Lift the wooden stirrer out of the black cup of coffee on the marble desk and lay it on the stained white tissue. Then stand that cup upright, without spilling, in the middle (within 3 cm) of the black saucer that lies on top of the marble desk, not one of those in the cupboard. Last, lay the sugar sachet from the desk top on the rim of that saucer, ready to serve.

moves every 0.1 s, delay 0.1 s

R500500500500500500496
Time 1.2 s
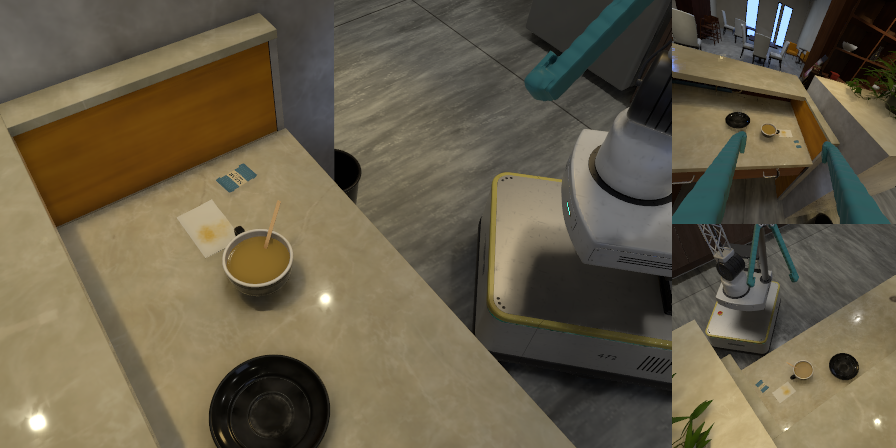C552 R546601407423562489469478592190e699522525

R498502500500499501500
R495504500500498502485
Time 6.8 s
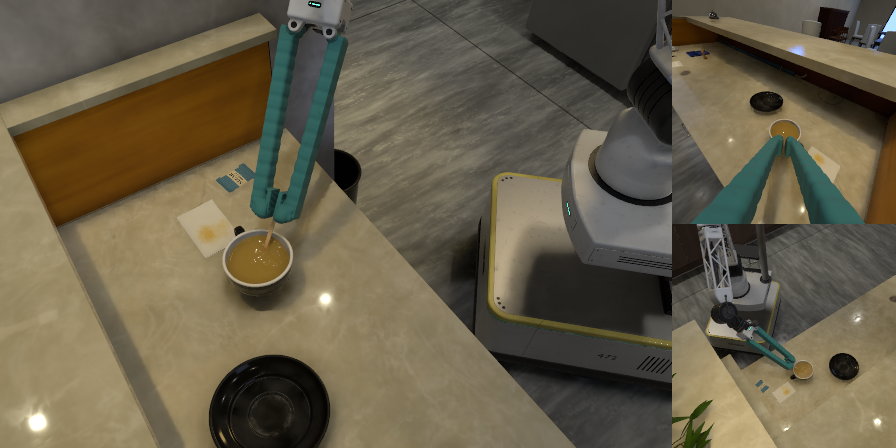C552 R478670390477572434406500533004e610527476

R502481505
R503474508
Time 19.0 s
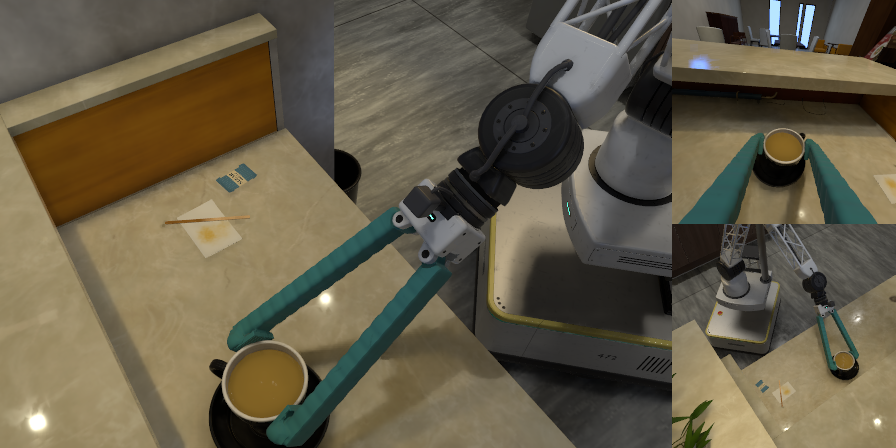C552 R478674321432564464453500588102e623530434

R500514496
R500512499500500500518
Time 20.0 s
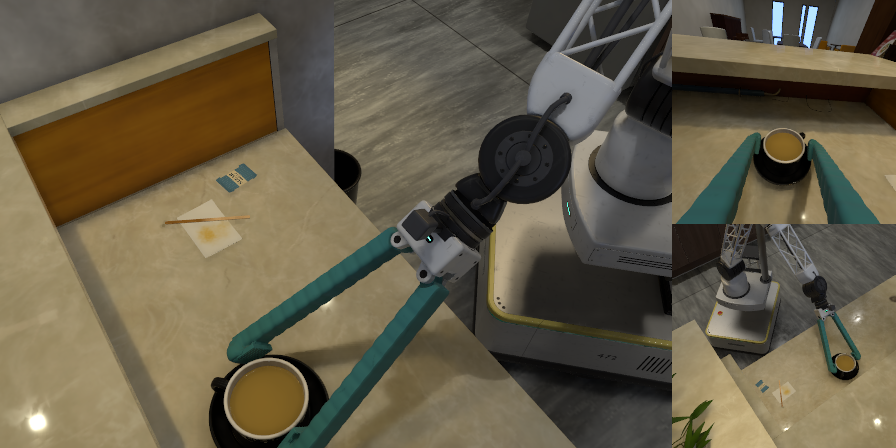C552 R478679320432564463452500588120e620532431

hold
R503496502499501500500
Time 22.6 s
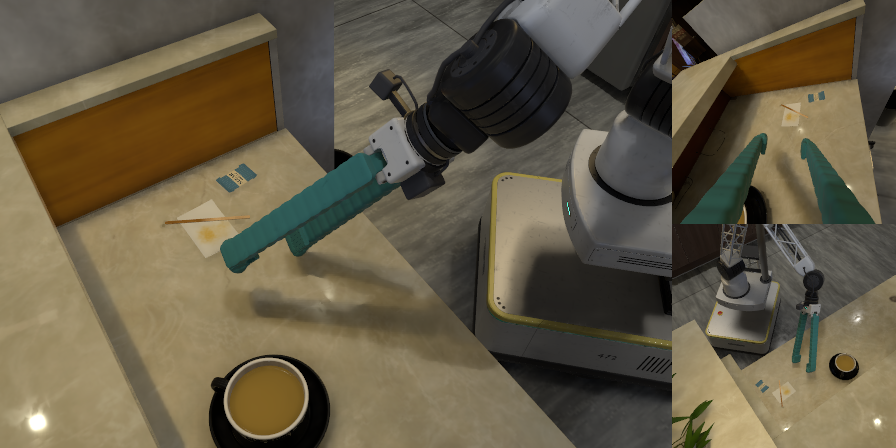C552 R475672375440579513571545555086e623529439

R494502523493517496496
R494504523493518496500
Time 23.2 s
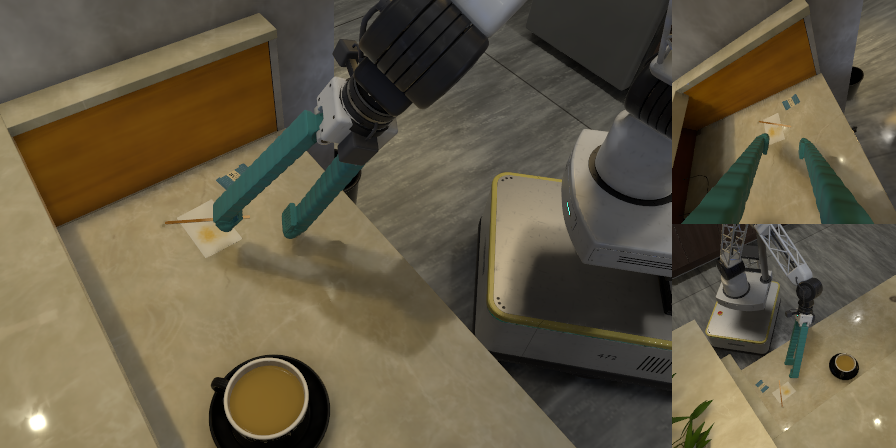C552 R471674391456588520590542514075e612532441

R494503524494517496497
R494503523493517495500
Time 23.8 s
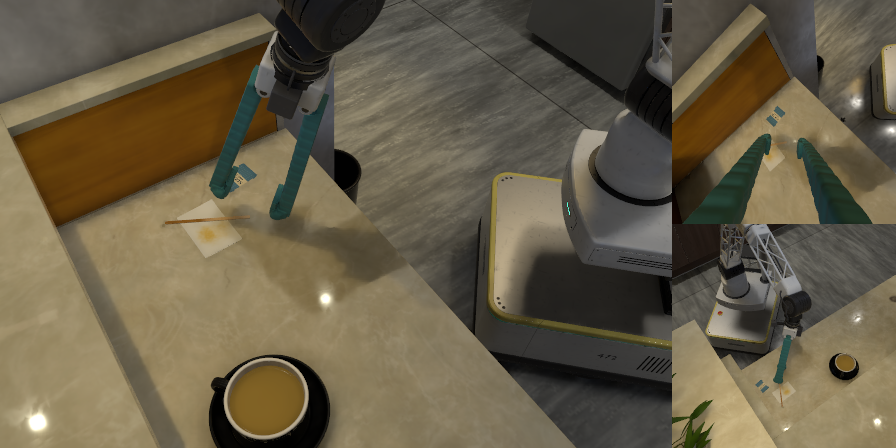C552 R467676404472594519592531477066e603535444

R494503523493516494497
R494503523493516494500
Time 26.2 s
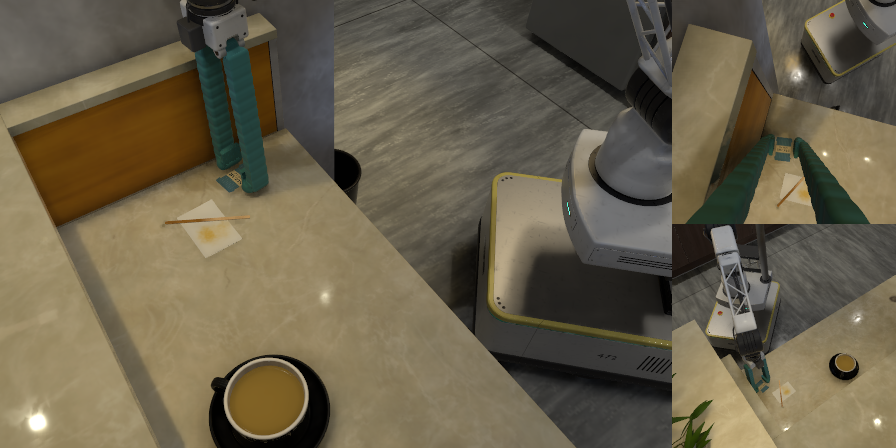C552 R459688429500600500568500426049e578545460

R501502500500500500490
hold
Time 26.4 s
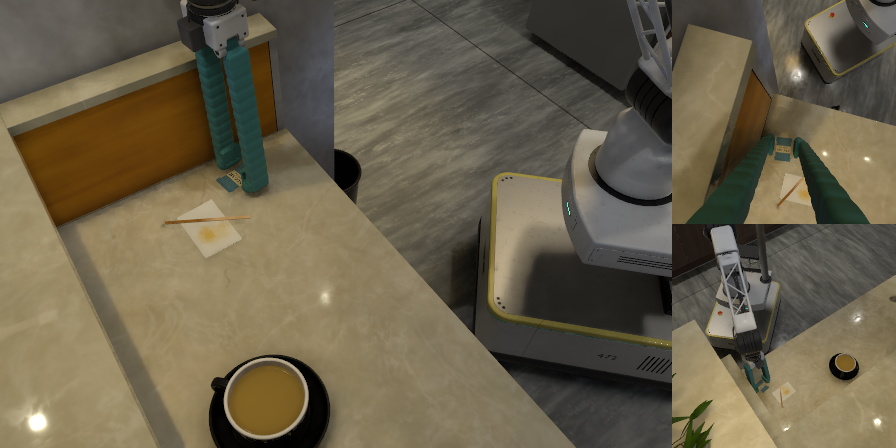C552 R459688429500600500568500426049e578545460

hold
R500502501500500500460
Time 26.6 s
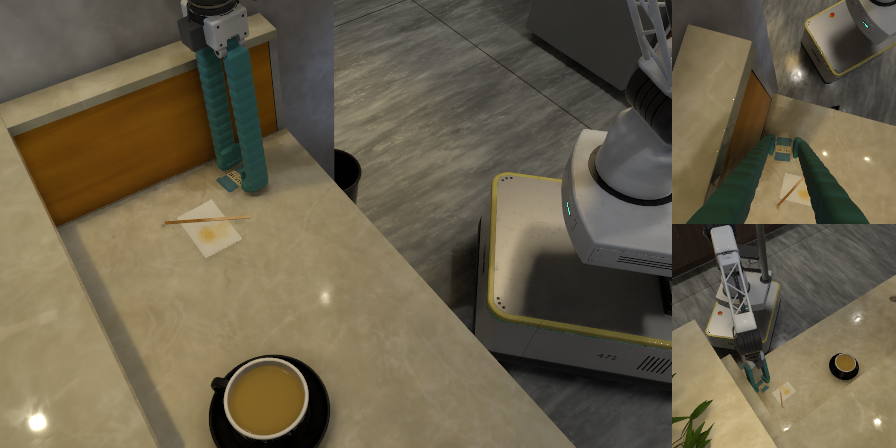C552 R459688429500600500568500426042e578545460

R500502501500500500490
R500502500500500500490
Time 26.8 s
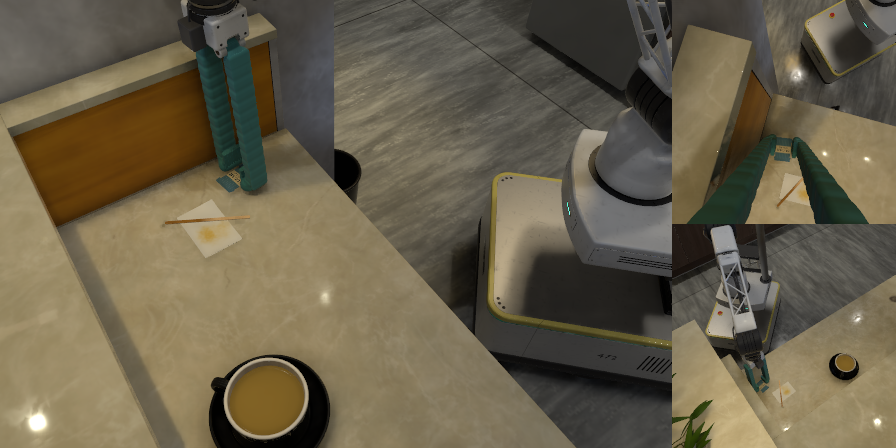C552 R459688429500600500568500426039e578545460

R500502500500500500490
hold
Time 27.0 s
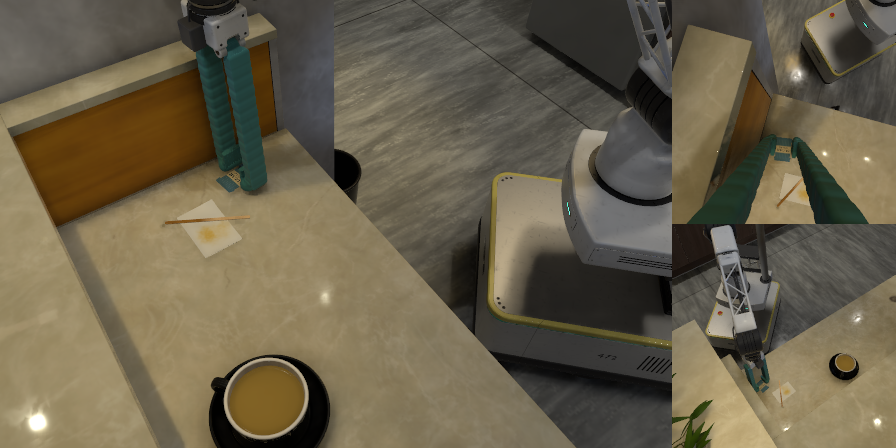C552 R459688429500600500568500426036e578545460

R500502501500500500467
hold
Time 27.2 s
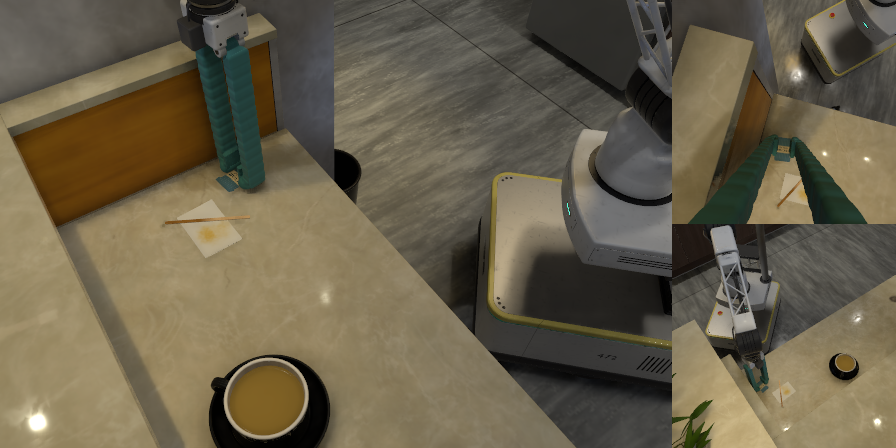C552 R459688429500600500568500426028e578545460

hold
hold
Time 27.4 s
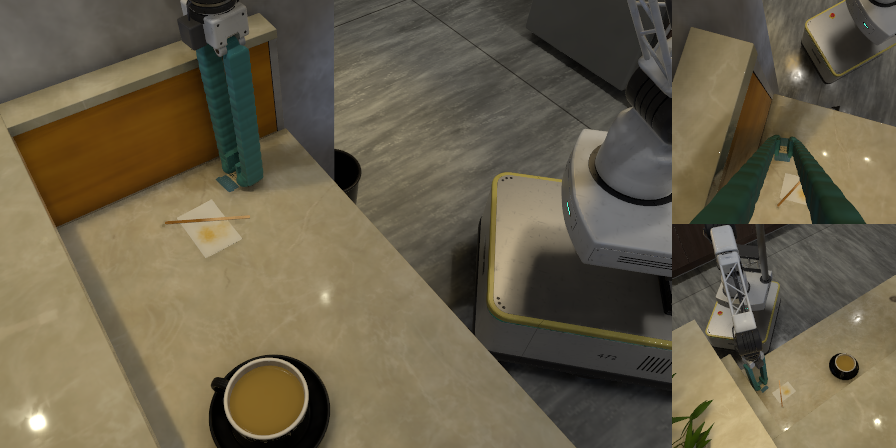C552 R459688429500600500568500426012e578545460

hold
hold
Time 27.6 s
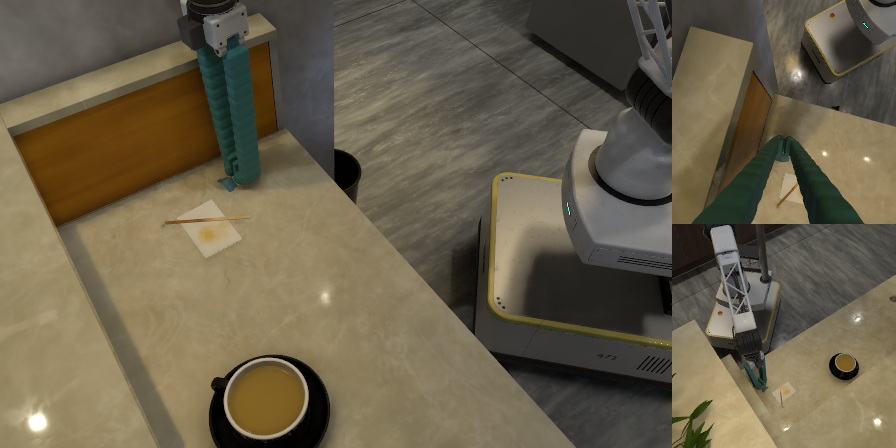C552 R459688429500600500568500426000e578545460

hold
hold
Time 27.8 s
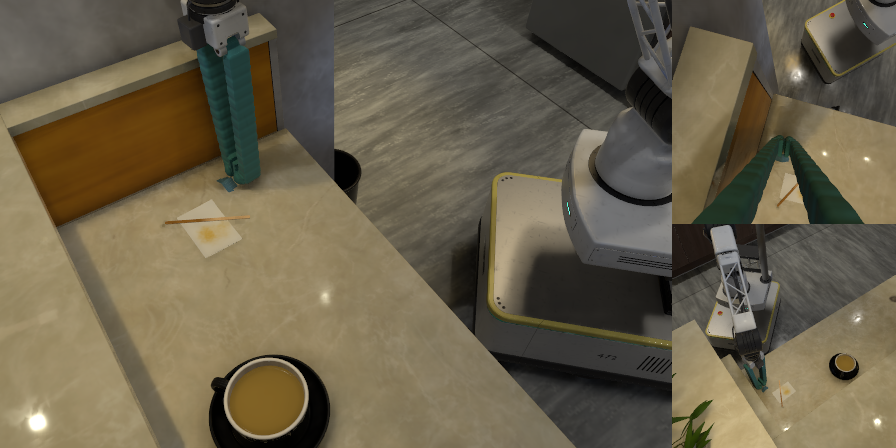C552 R459688429500600500568500426000e578545460

hold
hold
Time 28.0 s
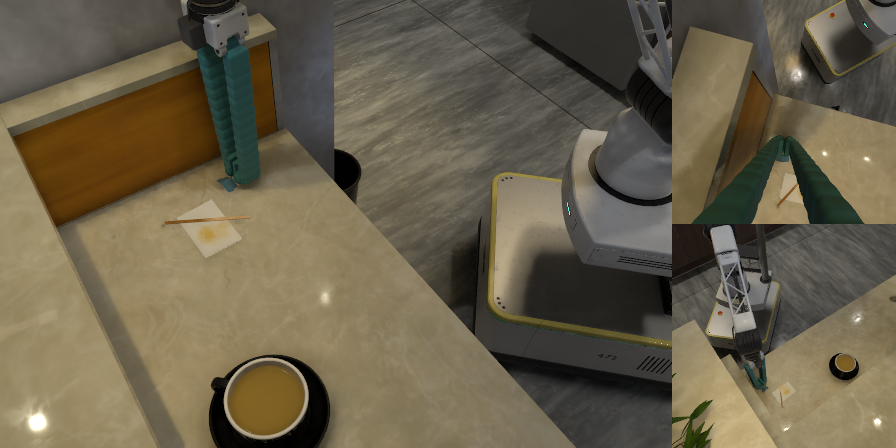C552 R459688429500600500568500426000e578545460

R500501500
R500497500
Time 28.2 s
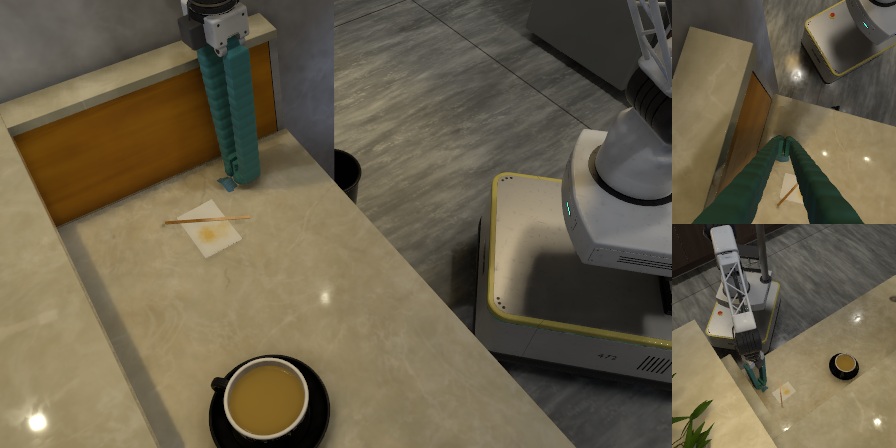C552 R459688429500600500568500426000e578545460

R502489497
R506480493
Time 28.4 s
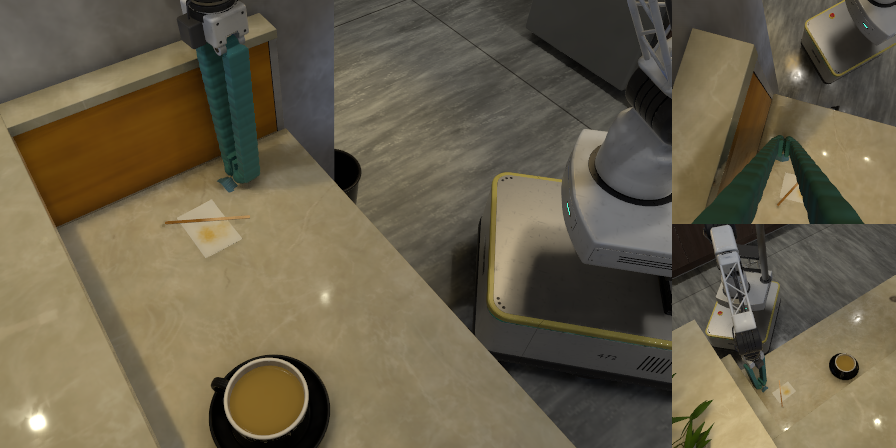C552 R459686428500600500568500426000e579544460

R512475486
R519478478
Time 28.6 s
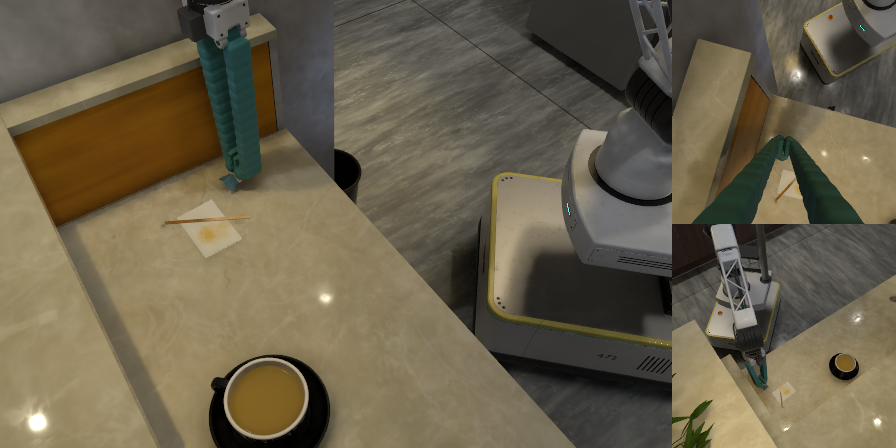C552 R461682427500600500568500426000e580544460

R524482473
R523486474
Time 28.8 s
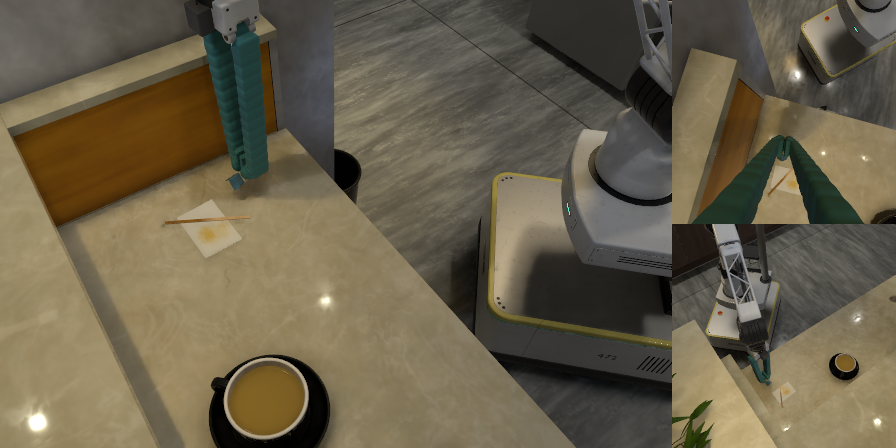C552 R465678422500600500568500426000e584541459

R518489480
R512493487
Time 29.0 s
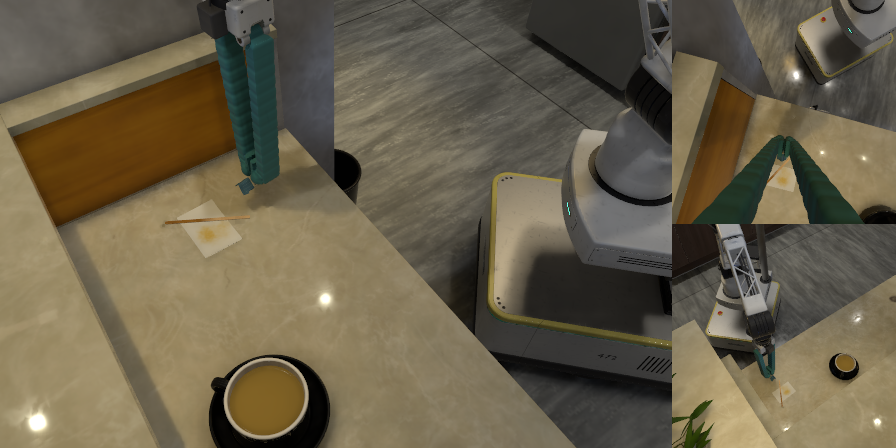C552 R470675417499600501568501426000e588539457

R506497493
R502499497
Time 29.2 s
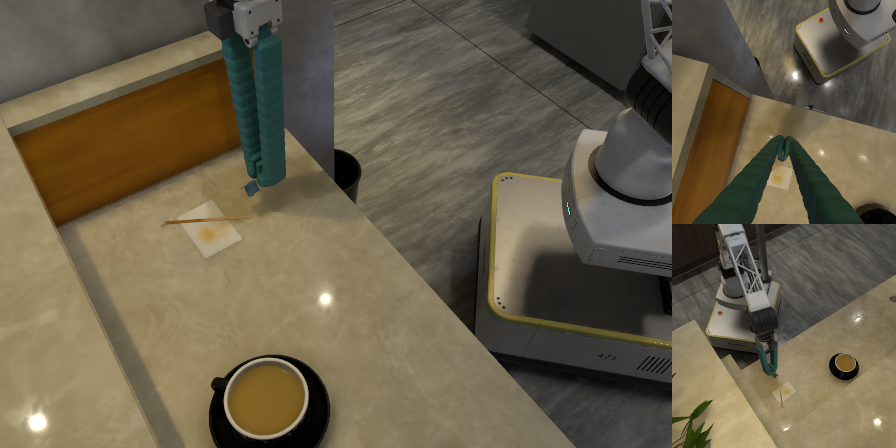C552 R472674414499600501568501426000e591538456

hold
hold
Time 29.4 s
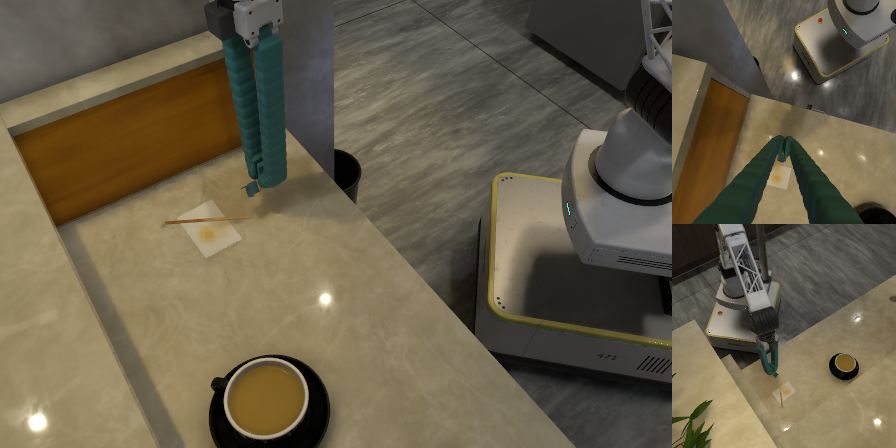C552 R472674414500600500568500426000e590538456

hold
hold
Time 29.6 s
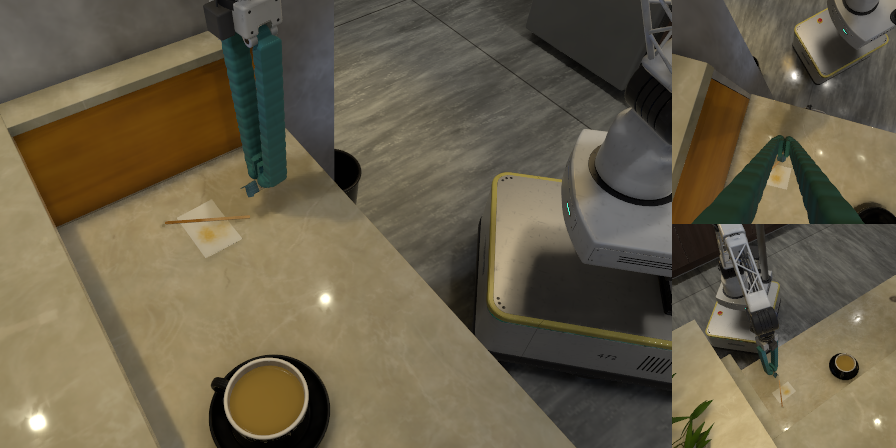C552 R472674414500600500568500426000e590538456

hold
hold
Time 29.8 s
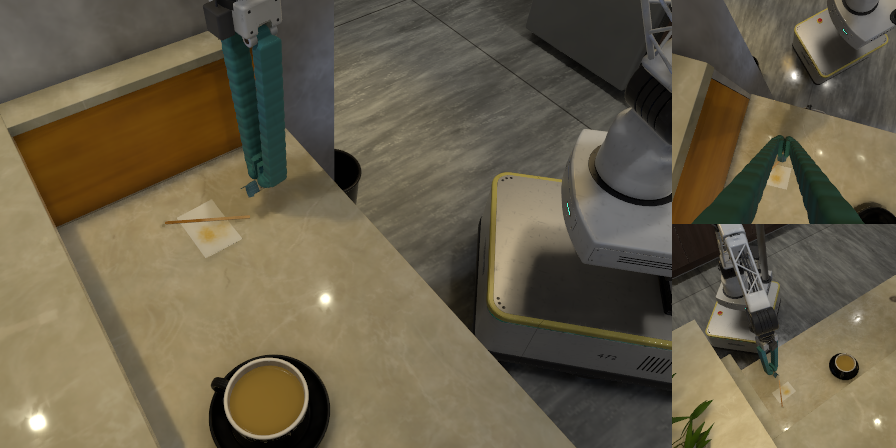C552 R472674414500600500568500426000e590538456

hold
hold
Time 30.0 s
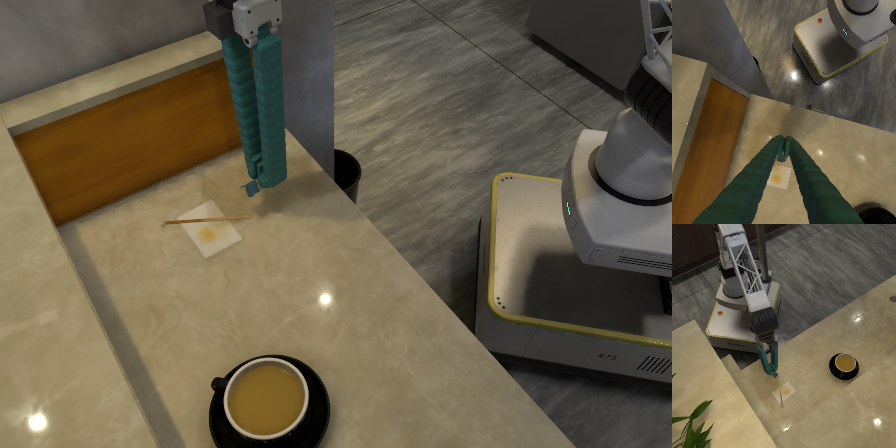C552 R472674414500600500568500426000e590538456

hold
hold
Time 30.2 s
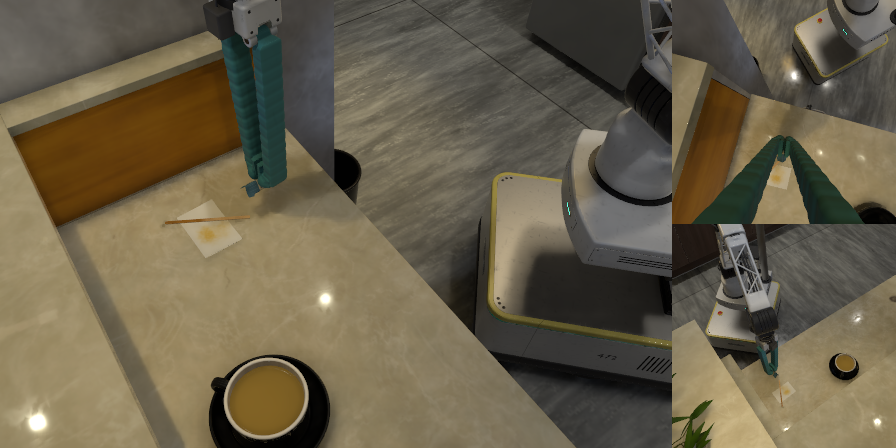C552 R472674414500600500568500426000e590538456

hold
hold
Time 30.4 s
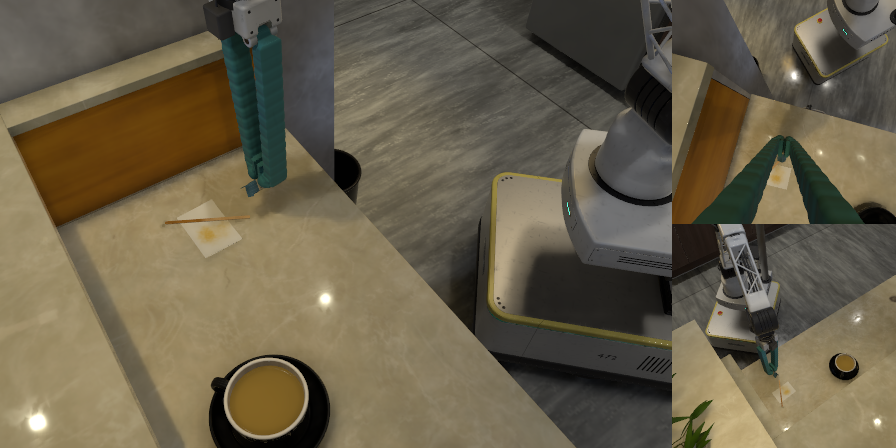C552 R472674414500600500568500426000e590538456

hold
hold
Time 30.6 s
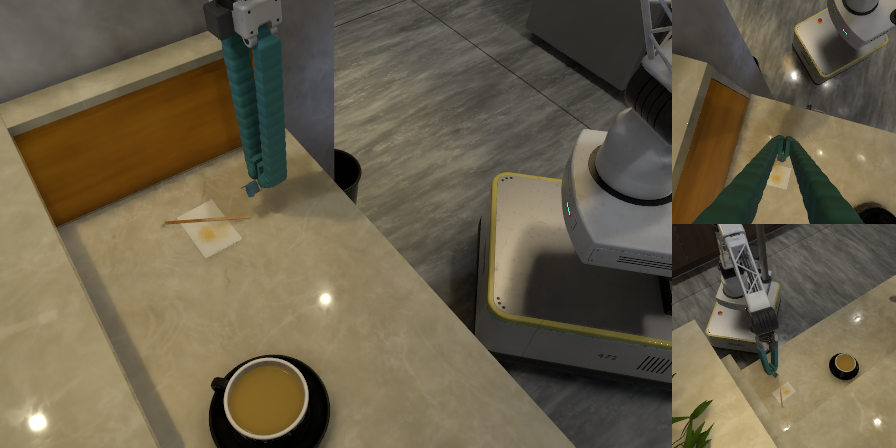C552 R472674414500600500568500426000e590538456

hold
hold
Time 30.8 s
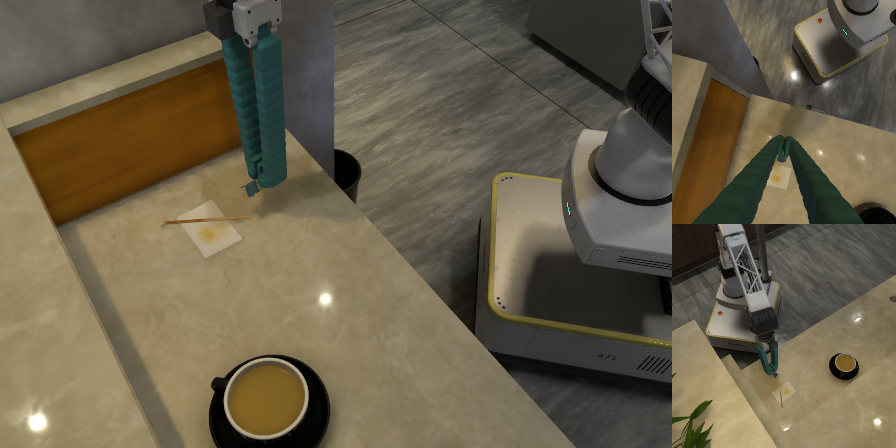C552 R472674414500600500568500426000e590538456

R502500496
R505500490
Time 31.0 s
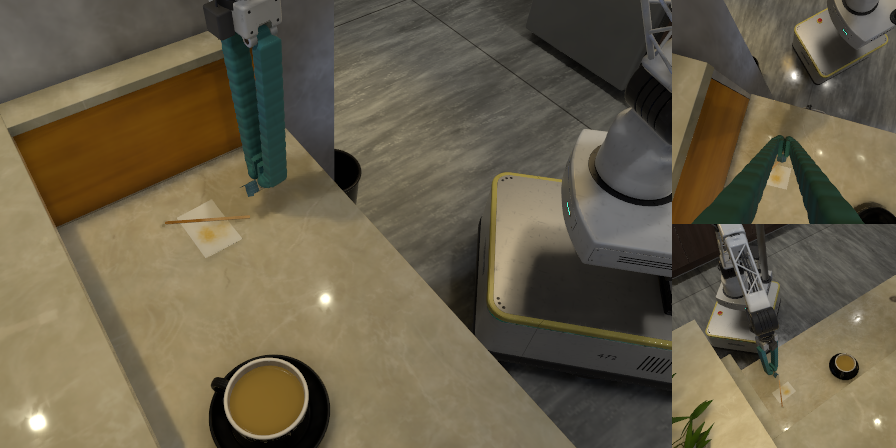C552 R473674414500600500568500426000e590538456

R508500482500499500500
R510500474
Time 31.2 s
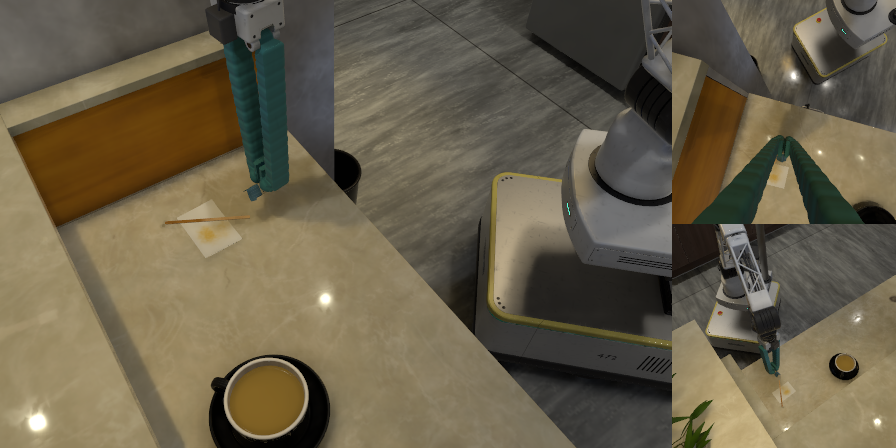C552 R474674411500600500568500427000e591538455

R513500465500499500500
R516499457500498499500
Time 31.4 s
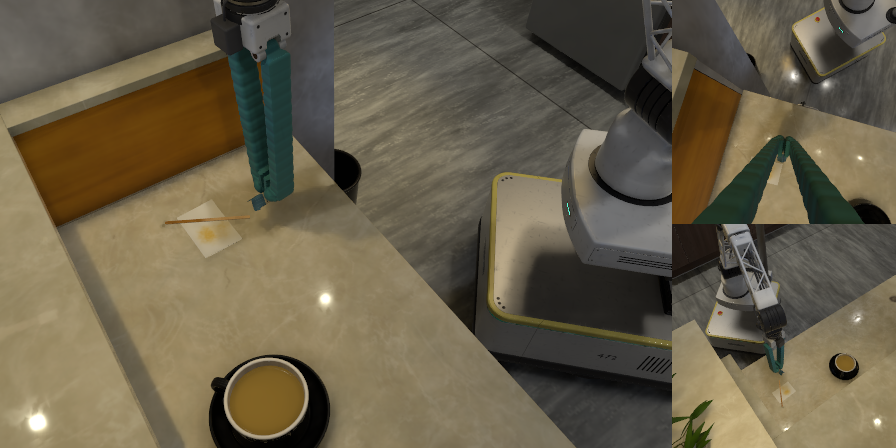C552 R477674403500600501569500427000e592538451

R518499453
R519500452499498499500
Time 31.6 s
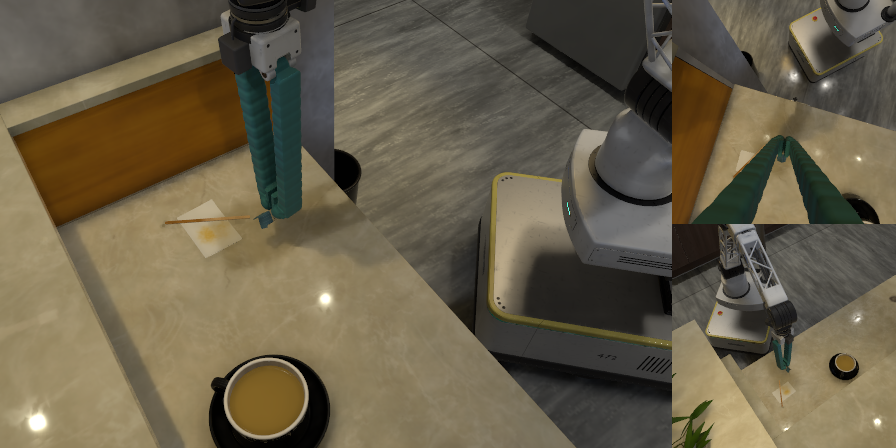C552 R481674393500600501570501428000e593539447

R519500451
R518500451499499500500
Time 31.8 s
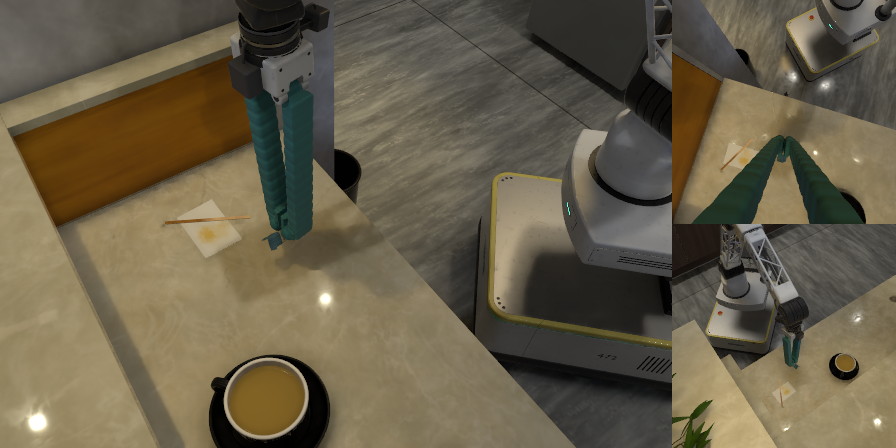C552 R484674386500600501570501429000e594539444

R519500451499498500500
R519499451
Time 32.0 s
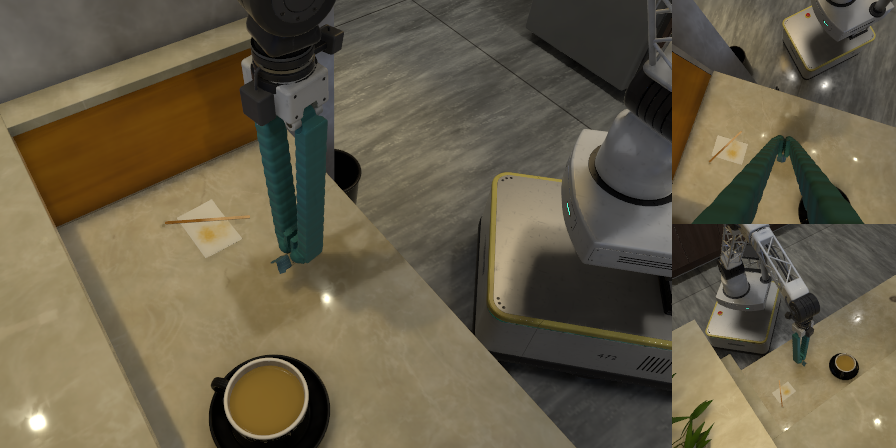C552 R489674373500600502571501430000e596540437

R519499451498499500500
R518500451498499500500
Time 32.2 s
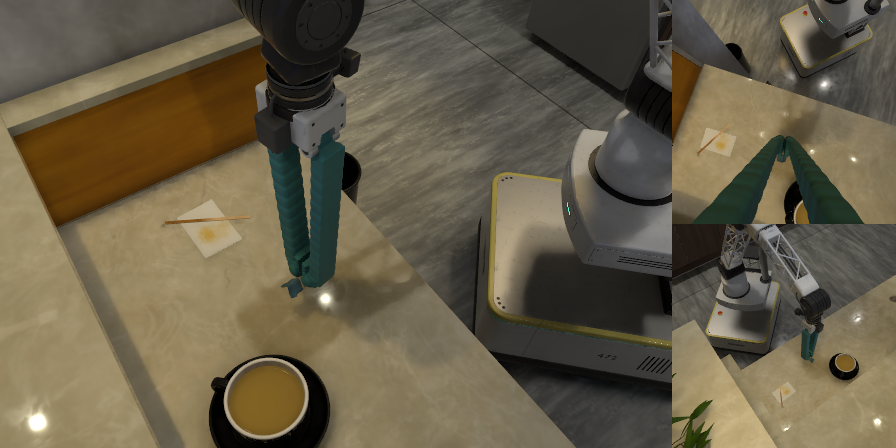C552 R492674365500600502572502430000e596541435

R517501452
R514504454498499499500
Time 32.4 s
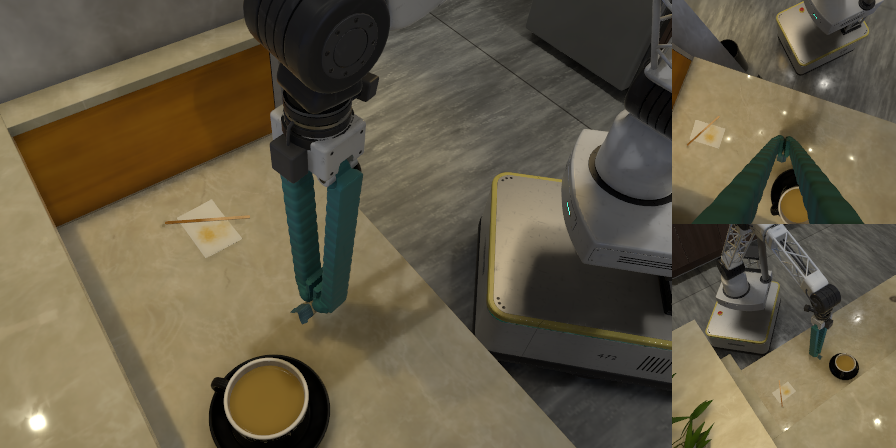C552 R497674352499600502572502431000e598543427

R506507462
R497510470498501500500
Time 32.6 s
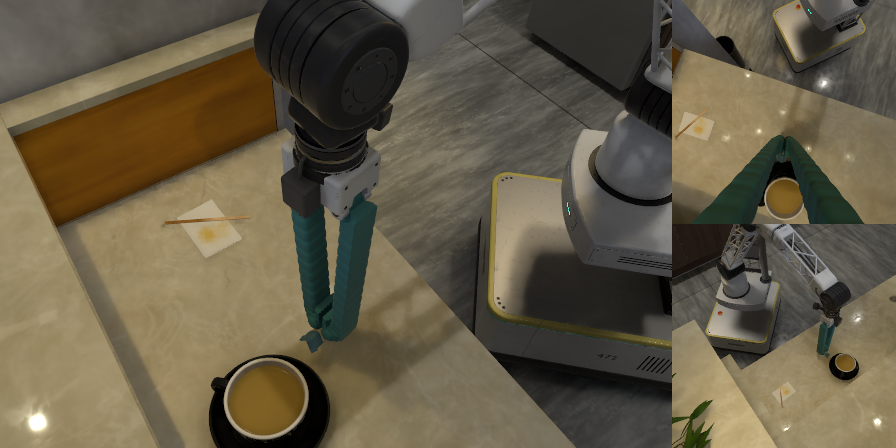C552 R499675345499600501573501431000e598544425

R489514477
R486515483499501499500
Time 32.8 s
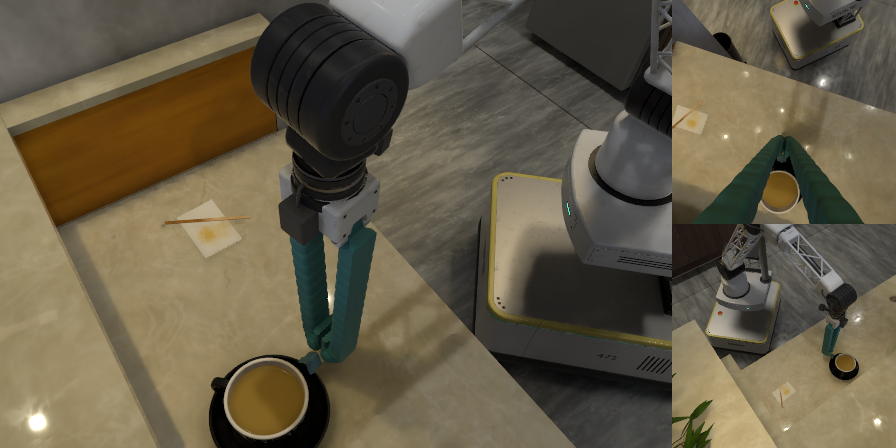C552 R498677339499600501572501431000e596546421

R487513489499501499500
R492508492499501500540
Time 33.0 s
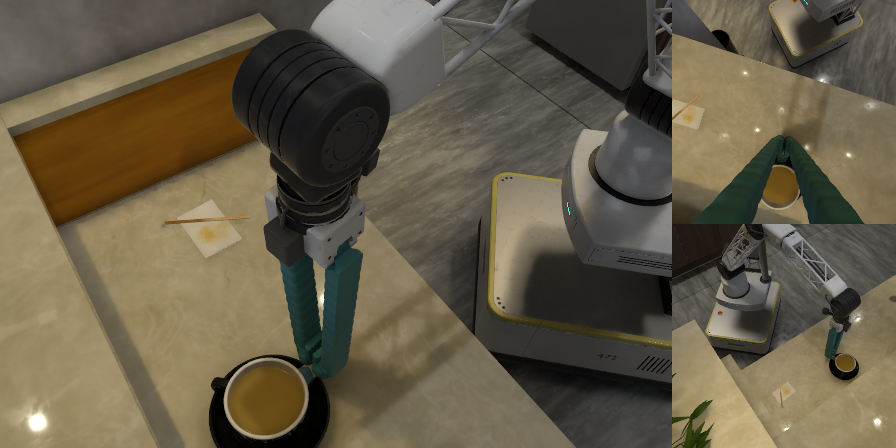C552 R495681336501600501572500430000e592550417

R496502497
hold
